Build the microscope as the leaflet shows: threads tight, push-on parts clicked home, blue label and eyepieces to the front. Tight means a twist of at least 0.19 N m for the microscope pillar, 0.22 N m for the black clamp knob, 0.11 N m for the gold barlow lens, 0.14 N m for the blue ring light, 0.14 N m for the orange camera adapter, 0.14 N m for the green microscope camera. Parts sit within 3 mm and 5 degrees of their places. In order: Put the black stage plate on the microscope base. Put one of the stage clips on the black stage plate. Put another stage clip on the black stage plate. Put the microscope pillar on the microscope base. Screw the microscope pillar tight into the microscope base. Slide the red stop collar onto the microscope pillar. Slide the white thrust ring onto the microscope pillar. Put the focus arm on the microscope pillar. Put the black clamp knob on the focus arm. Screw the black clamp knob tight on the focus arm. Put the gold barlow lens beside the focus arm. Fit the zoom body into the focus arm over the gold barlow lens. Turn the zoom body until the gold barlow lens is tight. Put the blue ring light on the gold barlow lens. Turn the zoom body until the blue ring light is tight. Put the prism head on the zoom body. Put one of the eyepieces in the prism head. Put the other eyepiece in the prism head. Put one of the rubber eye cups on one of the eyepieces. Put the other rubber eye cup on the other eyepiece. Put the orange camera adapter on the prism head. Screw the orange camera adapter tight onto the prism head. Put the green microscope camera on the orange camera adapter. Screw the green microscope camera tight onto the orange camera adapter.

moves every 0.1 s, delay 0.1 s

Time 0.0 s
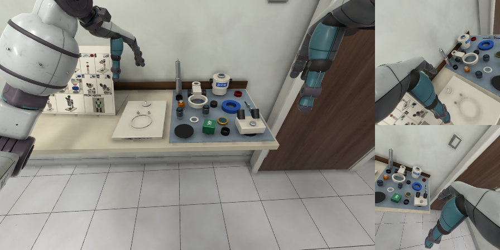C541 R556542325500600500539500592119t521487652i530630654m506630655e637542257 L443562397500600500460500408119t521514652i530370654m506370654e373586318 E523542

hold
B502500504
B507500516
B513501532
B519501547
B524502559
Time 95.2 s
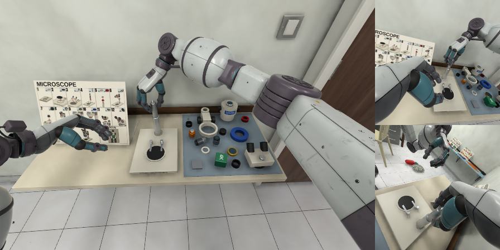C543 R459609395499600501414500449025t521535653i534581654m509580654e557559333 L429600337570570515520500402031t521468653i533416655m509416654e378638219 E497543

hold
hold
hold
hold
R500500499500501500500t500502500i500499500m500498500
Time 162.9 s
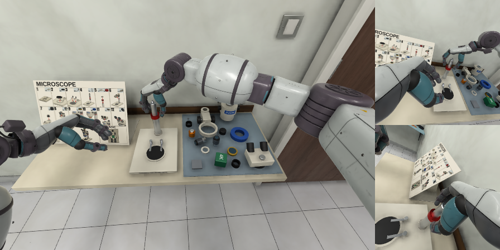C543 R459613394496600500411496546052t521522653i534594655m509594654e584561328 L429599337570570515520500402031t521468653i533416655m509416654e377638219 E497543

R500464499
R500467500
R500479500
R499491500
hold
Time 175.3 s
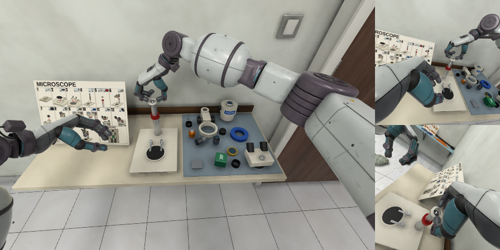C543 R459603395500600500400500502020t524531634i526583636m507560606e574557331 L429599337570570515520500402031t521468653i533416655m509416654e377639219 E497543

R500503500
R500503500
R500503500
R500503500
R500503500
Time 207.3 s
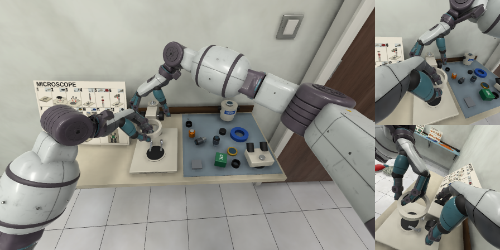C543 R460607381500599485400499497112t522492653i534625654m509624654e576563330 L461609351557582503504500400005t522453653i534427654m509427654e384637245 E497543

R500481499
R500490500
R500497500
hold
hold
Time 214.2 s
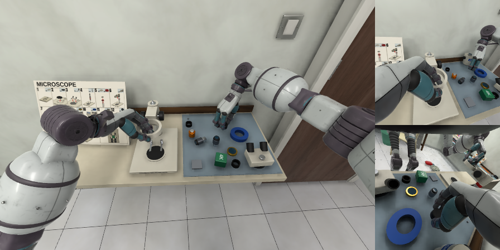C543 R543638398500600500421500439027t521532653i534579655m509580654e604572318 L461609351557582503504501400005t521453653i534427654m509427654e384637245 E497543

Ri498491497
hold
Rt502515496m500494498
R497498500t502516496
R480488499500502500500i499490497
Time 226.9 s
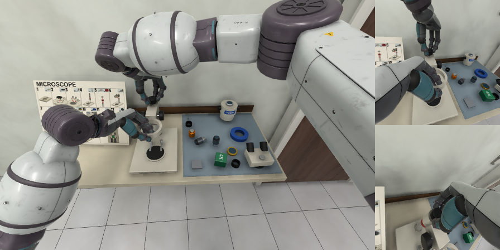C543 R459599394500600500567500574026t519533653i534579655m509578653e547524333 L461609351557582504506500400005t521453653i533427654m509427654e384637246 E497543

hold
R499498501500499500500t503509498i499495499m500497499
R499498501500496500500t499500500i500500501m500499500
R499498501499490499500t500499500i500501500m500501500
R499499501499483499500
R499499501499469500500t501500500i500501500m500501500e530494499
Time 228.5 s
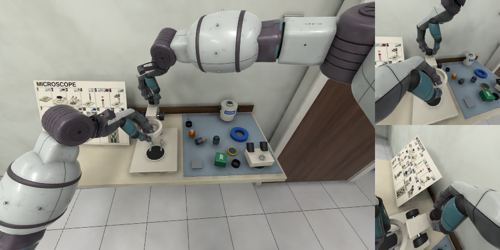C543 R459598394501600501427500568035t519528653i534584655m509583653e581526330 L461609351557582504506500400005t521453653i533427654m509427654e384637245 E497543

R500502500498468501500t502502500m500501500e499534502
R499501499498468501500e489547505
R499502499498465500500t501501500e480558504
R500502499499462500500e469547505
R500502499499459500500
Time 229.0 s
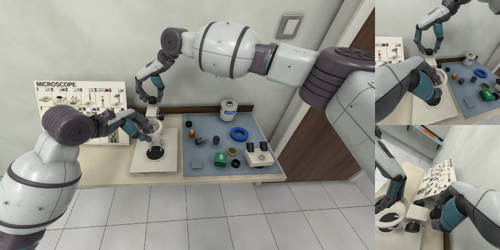C543 R459598395500600501401500514035t521530653i534585655m509585654e578546331 L461609351557582504506500400005t521453653i533427654m509427654e384637245 E497543

R499500498499455499500m500501501
R499501498499458499500
R498500498498475499500
R500500499498491499500
hold
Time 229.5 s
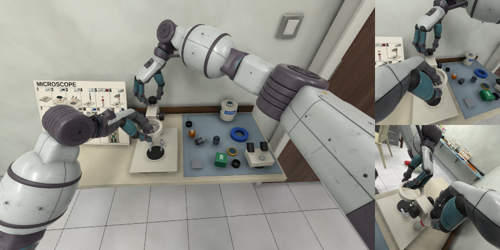C543 R459599394499600501414500449035t521530653i534586655m509586655e558553334 L461609351557582504506500400005t521453653i533427654m509428654e385637245 E497543

Rt501501500
hold
hold
hold
R500500500500501500500t500501500i500498500m500499500
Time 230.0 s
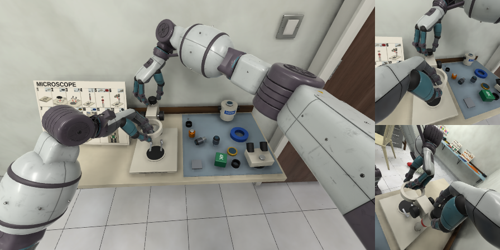C543 R459598394500600500415500447035t522530653i534586655m509586655e556553334 L461609351557582504506500400005t521453653i533427654m509428654e385637245 E497543

R500500500500502500500t500505500i500495500m500495500
R500500499500503500500i500494500m500494500
R500500499500505500500t499500500i500494500m500494500
R500500500500511500500t500502499i500498499m500499499e516498499
R500500500500519500500t501509498i499497499m500497499
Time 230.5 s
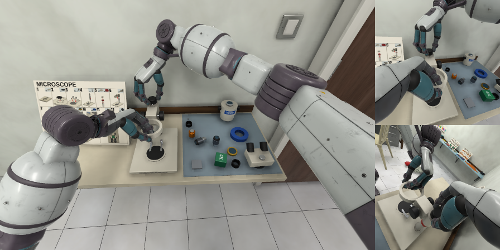C543 R459598394500600500413500452029t521531654i534581655m509581655e558553334 L461609351557582504506500400005t521453653i533427654m509428654e385637245 E497543

R500500500501530500500t502517496i499495498m500495498e538496496
R501500501501538501500t503519495i499492497m500493497e546490494
R501499500501539501500i499492498
R500499500501537501500i498491498
R499499501501536501500e525481495
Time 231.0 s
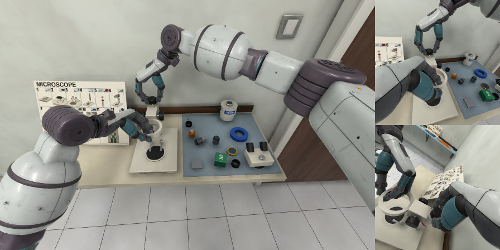C543 R459599394501600500400501505026t521534653i534581654m509580654e575549332 L461609351558582504506501400005t521453653i533427654m509428654e384637245 E497543

R499499501501535501500
R500499501501533501500e509470498
R500499501501533501500
R499499501501534500500
R499499501501535500500
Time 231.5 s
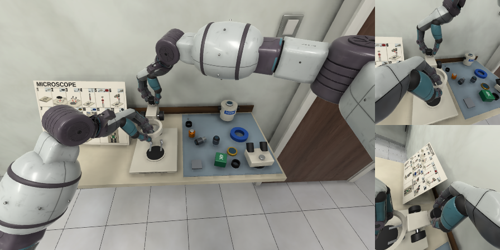C543 R459599394500600500423500564026t521533653i534580655m509579654e583537330 L461609351558582504506501400005t521453653i533427654m509428654e384637245 E497543

R499499501501536500500e485487503
R499499501501541500500
R499499501500546499500e466489506
R499499501500549499500
R499499501500550498500e448496507
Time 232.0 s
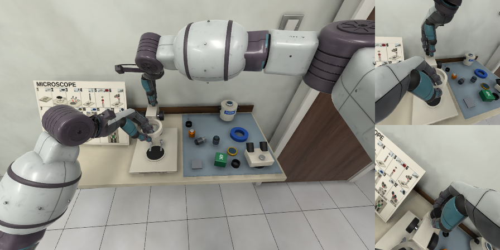C543 R459599394498600499486501599026t520533653i534579655m509579654e574531332 L461609351557582504506500400005t521453653i533427654m509428654e384637245 E497543

R499499500500550498500
R499498500500550498500t505518496m499495499e444502503
R499498500500536498500
R499499500500516497500
R500499500500504498500
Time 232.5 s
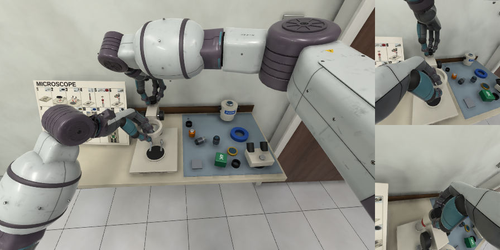C543 R459599394498600500565501576026t519533653i533579655m508579654e550531334 L461609351557582504506500400005t521453653i533427654m509428654e385637245 E497543

hold
hold
hold
R500499500499498500500t504512498i499495499m500497499
R500499500499496500500t501503500i500499500m500499500
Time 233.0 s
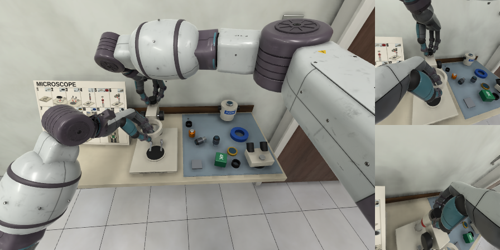C543 R459599394500600501567499574026t520533653i533579655m508579654e548532334 L461609351557582504506501400005t521453653i533427654m509428654e385637246 E497543

R500499501499491499500t500499500i500500499m500501500
R500499501499484499500i500500499
R500499501499469500500t500500499i500501500m500501500e531494499
R500500501499455500500t500500499m500501500
R502500500500449501500t499498499i500504500m500503499e553498495
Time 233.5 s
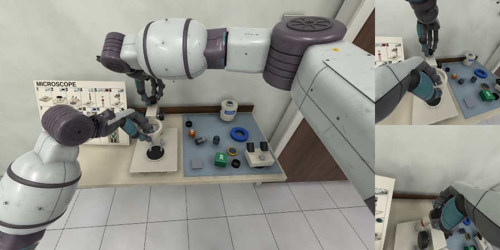C543 R459599394501600500544500590030t520530653i533581654m508581655e556530334 L461609351558582504506500400005t521453653i533427654m509428654e385637245 E497543

R502501500499449501500t499498500i500503500
R501500500499452501500m500502500e543505493
R500500500499456501500e534501493
R500499501499460502500t500501500i500502500m500501500e526501494
R501500501499463502500t501503500
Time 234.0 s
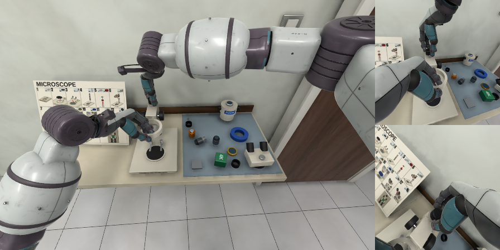C543 R459599394502600500458501591036t520527653i534584655m508584654e577530331 L461609351558582504506501400005t521453653i533427654m509428654e384637245 E497543

R501500501499465501500i500501500m501501500
R501501500499467501500
R500500500499467501500t501502500e500520501
R500501500499467501500
R499500500499466501500e487534503
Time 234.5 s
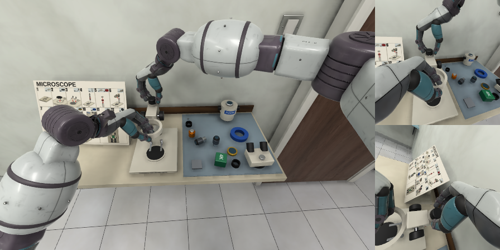C543 R459598394501600501412500547035t521530653i534586655m509585654e583537330 L461609351557582504506500400005t521453653i533427654m509428654e384637245 E497543

R499501499498464500500e475547504
R499502499498461500500
R500502499498457500500
R499499499499454500500
R498500498499462500500
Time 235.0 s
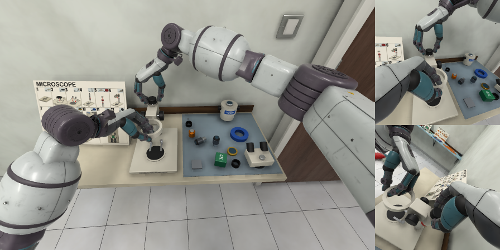C543 R459598395500600501402500480034t522531653i534586655m509585654e569553332 L461609351557582504506500400005t521453653i533427654m509428654e384637245 E497543

R498500498499480499500
R500500499t500499500
hold
hold
hold
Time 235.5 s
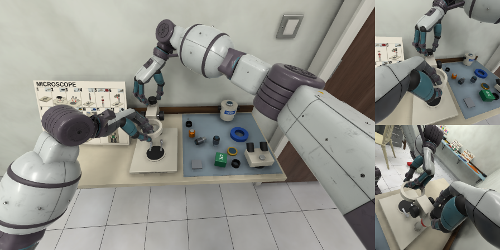C543 R459599394500600500415500447035t521530653i534586655m509585654e556553334 L461609351557582504506500400005t521453653i533427654m509428654e384637245 E497543

Rt500501500
hold
Rt500502500i500498500m500499500
Rt500505500i500495500m500496500
R500500500500502500500i500495500
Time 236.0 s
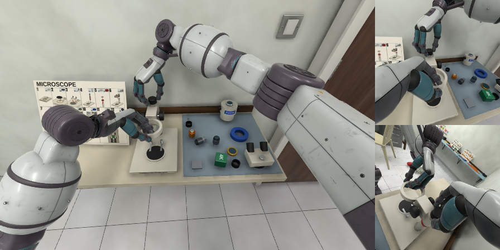C543 R459599394500600500415500447033t521531653i534585655m509585654e556553334 L461609351557582504506500400005t521453653i533427654m509428654e384637245 E497543

R500500500500504500500t500499500i500495500m500496500
R500500500500505500500i500499500m500496501
R500500500500511500500t501505499i500498499m500499500e515500499
R501500500500519500500t501513498i499496499m500498499
R501500500501530500500t502519496i499493498m499495497e539495496
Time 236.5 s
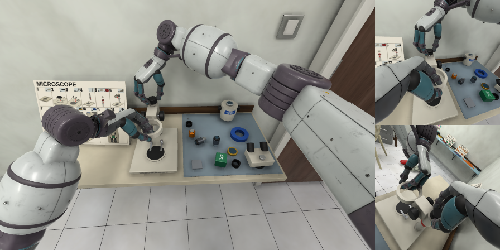C543 R459599394501600500408501460029t521531653i534581655m509581655e560553334 L461609351558582504506500400005t521453653i533427654m509428654e385637245 E497543

R500500500501539501500t502518496i499492498m499493497e546485495
R500499500501540502500t503518495i499491497e543467495
R500499500501537502500i499491498e533454495
R500499500501534501500
R499499500501532501500t503517496i498491498e514467495
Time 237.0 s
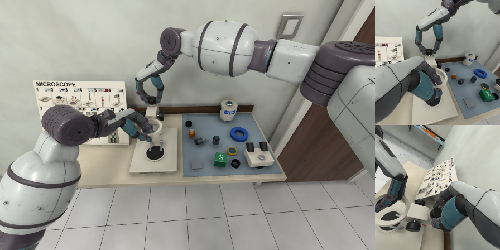C543 R459599394501600500403501525026t521533653i535581655m508580654e579540331 L461609351558582504506500400005t521453653i533427654m509428654e384637245 E497543

R499499501501531501500
R499499501501531501500
R499499501501532501500e497483499
R499499501501533500500
R499499501501534500500
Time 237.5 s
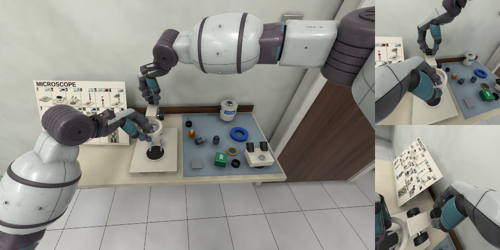C543 R459599394500600499434500575026t521533653i534580655m508579654e582526330 L461609351558582504506500400005t521453653i533427654m509428654e384637246 E497543

R499499501501538500500e478487503
R499499501501543499500
R498499501501547499500e458491506
R498499500501550499500
R499499500500551499500e446498506
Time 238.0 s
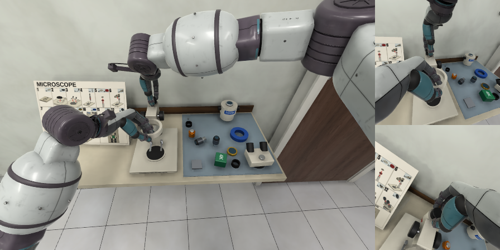C543 R459599394498600499505501600026t520533653i534580655m508579654e569521332 L461609351557582504506500400005t521453653i533427654m509428654e384637246 E497543

R499499500500550498500
R499499500500542497500e449504502
R499499500500524498500
R499499500500509498500
Rt506518496
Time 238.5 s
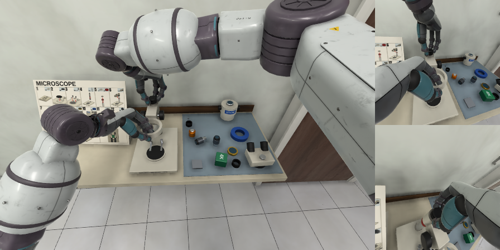C543 R459598394499600500567501574026t519533653i534580655m508580654e548522333 L461608351558582504506501400005t521453653i533427654m509428654e385637246 E497543

R500499500500500499500
hold
hold
R500499501500498499500t504511498i499495499m500497499
R500499501500495499500t501502500i500499500m500499500
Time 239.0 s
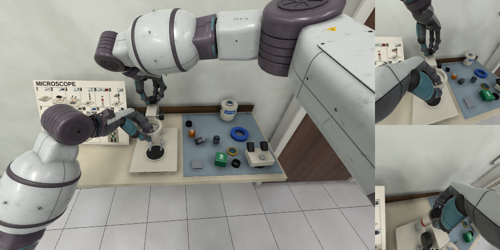C543 R459598394500600500567500574026t520533653i534580655m508580654e547522333 L461609351557582504506501400005t521453653i533427654m509428654e384637246 E497543

R500499501499490500500t500499500i500501500m500501500
R500499501499484500500
R500499501500470500500i500501500m500501500e529493499
R500500501500456500500t500500499i500501500m500501500
R501499501500449500500t500498500i500503500m500503500e551499496
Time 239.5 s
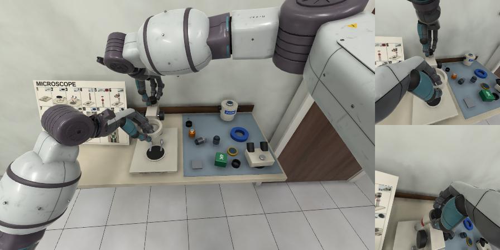C543 R459599394500600500537500593030t520531653i534582655m508582654e554521333 L461609351558582504506500400005t521453653i533427654m509428654e385637245 E497543

R502501501499448500500t500497500m500504500
R501500501499452501500m500502500e544506494
R501501501500457501500e534501494
R501499501500461502500t500501500i500502500e526502495
R501499500499465502500t501502500i500501500m501500500
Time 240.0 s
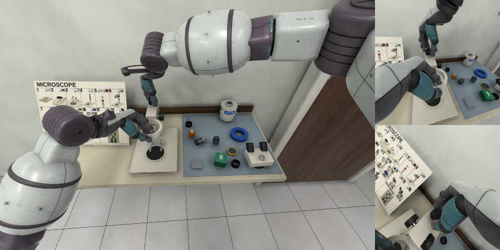C543 R459599394502600501452500588036t520528653i534585655m508585654e576521330 L461610351557582504506500400005t521453653i533427654m509428654e384637245 E497543

R501499501499468501500m501501500
R501500501499469501500
R500501500499468501500e503523502
R499501500499468501500e497533504
R499500500499468500500e492548504
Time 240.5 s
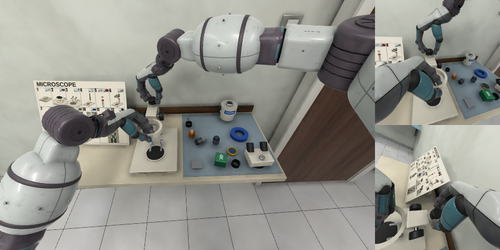C543 R459599394501600501411500545036t521529653i534586655m509586654e582529330 L461609351557582504506501400005t521453653i533427654m509428654e384637245 E497543

R500502499499466500500e482561505
R500501500498462500500t501501500e471550504
R501503499498459500500
R499500499499455500500
R499500499499457499500
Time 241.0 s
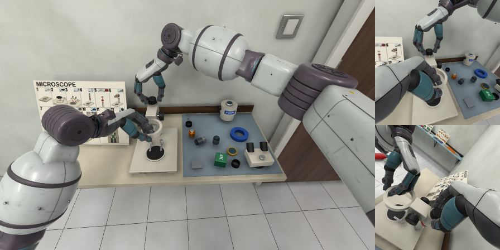C543 R459599394499600501402500478035t521530653i534586655m509586654e571552332 L461609351557582504506500400005t521453653i533427654m509428654e384637245 E497543

R498500499499473499500
R499500499499489499500
hold
hold
hold
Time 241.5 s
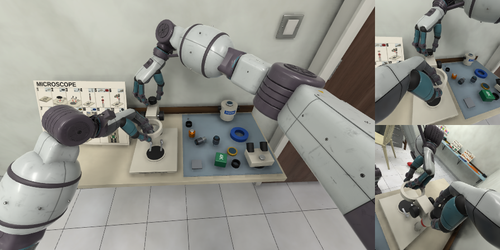C543 R459599394500600500415500447035t522530653i534586655m509586654e556553334 L461609351557582504506500400005t521453653i533427654m509428654e384637245 E497543

hold
Lt499487496i500506498
Rt500501500i500498500
R500500500500501500500t500505500i500494500m500497501
R500500500500502500500t500506500i500493500m500496501
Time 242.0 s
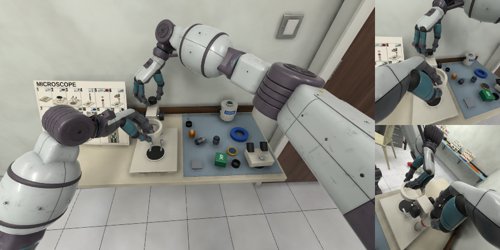C543 R459599394500600500415500447034t522530653i534584655m509586654e556553334 L461609351557582504506500400005t521453653i534427654m509428654e385637245 E497543

R500500499500503500500t500501500i500493500m500495500e506497500
R500500499500504500500i499498499m500494499
R500500500500508500500m500494499
R501500501500515500500m500498500
R501500501500525501500t501509498i499493499m500498499
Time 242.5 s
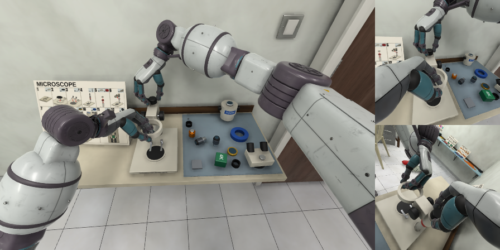C543 R459599394501600500410501457029t521530654i534581655m509579655e559552334 L461609351558582504506500400005t521453653i534427654m509428654e385637245 E497543

R501500501500536501500t501515497i499490498m500496498e544491495
R501500500501540501500t502519495i499488497m499493496
R501500500501539501500m499493497
R501500500501537501500e528481495
R501499500501535501500t503517496
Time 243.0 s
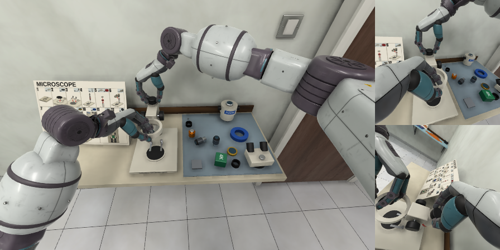C543 R459599394501600499402501520026t520533653i534580655m509579654e577548332 L461609351558582504506500400005t521453653i534427654m509428654e384637245 E497543

R500499500501534501500e513472497
R500499501501533501500e505468498
R500499501501533500500
R500499500501535500500
R500499500501536500500
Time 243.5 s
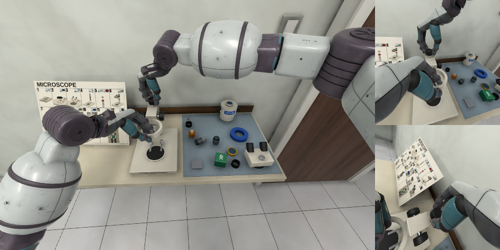C543 R459599394500600499433501574026t520532653i534579655m508578654e583534330 L461610351557582504506500400005t521453653i534427654m509428654e385637245 E497543

R500499500501538500500e481490504
R499499500501543499500
R499499500501547499500e459490507
R499499499500550499500
R499499499500551499500e446498506 Lt500487495
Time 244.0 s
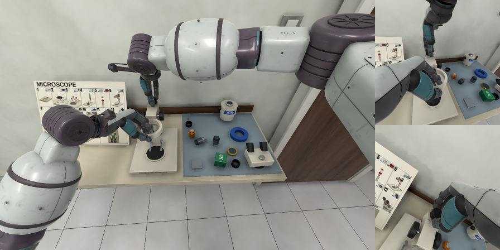C543 R459599394498600500506501600026t520532653i534579655m508578654e571529332 L461609351557582504506500400005t521453653i534427654m509428654e385637245 E497543

R499499499500550498500
R498499499500542498500t505518496e450503502
R498499499500524498500
R499499499500508498500
hold
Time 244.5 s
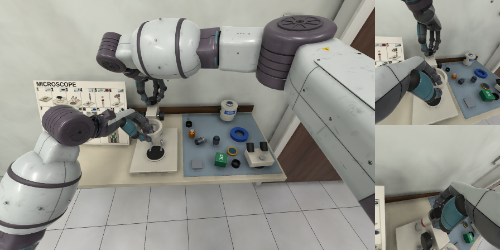C543 R459599394499600500568500574026t519532653i534579655m508578654e549530334 L461609351557582504506500400005t521453653i534427654m509428654e385637245 E497543

R499499500
Rt505516496i498490497m500495498
Rt505518496m500494498
R499499500500499500500t503511498i499494499m500496499
R499499500500497500500t500502500i500499500m500499500
R499499500500494500500t500499500i500500499m500501500
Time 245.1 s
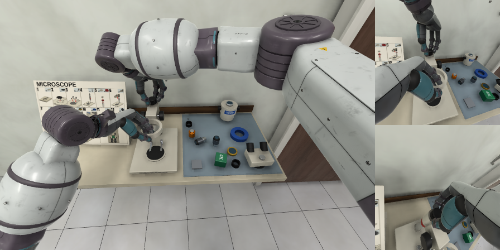C543 R459599394500600500567500574026t520532653i534579655m508578654e548530334 L461609351557582504506500400005t521453653i534427654m509428654e385637245 E497543

R499499500499489500500i500500499
R499500500499480500500t500499500i500501500
R500500501500465500500m500501499e537493498
R501500501500453500500t500496499i500504500m500504499
R501499500499449501500t500497500i500503500e551501495
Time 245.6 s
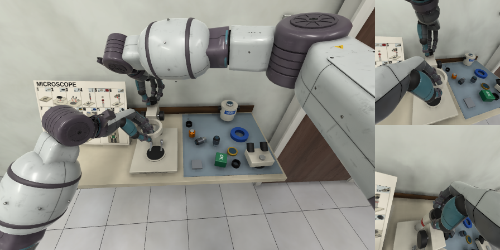C543 R459599394501600500540500592031t519530654i534581655m508581654e557529334 L461609351558582504506500400005t521453653i534427654m509428654e385637245 E497543

R501500500499450501500t500497500m500503500
R501500501500453501500t501501500i500502500m500502501e540502493
R501500500500457502500t501503500e533500493
R500499500499461502500t501503500i499501500
R501500501499465502500t501502500m501501500e516509497
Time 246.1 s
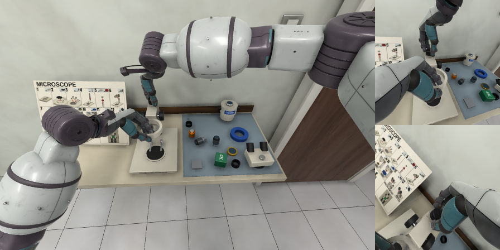C543 R459599394502600501454500589037t520528653i534585655m508585654e578529331 L461609351558582504506501400005t521453653i534427654m509428654e385637245 E497543

R501500501499467502500
R500500500499468501500
R500501500499468501500
R500500500499468501500e493532503
R500500500498466500500t500501500e484545503
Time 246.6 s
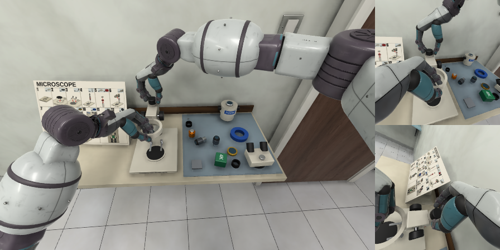C543 R459599394501600501410500545036t521529653i533586655m509586654e583536330 L461609351557582504506501400005t521453653i534427654m509428654e385637245 E497543

R500501500498463500500e472545505
R500503499498460500500
R499501499499457500500
R499499498499454500500
R499500498499466499500e455495505
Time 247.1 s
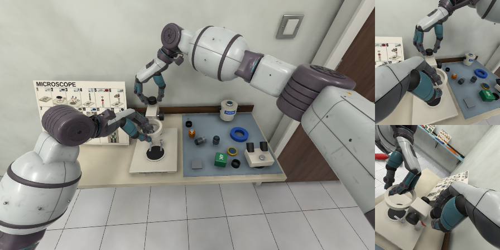C543 R459599395499600501403500476035t521530653i533586655m509586654e568553333 L461609351557582504506500400005t521453653i534427654m509428654e384637245 E497543

R498500499499485499500
R500499500499496499500
R501500499
R501500500500500499500
hold
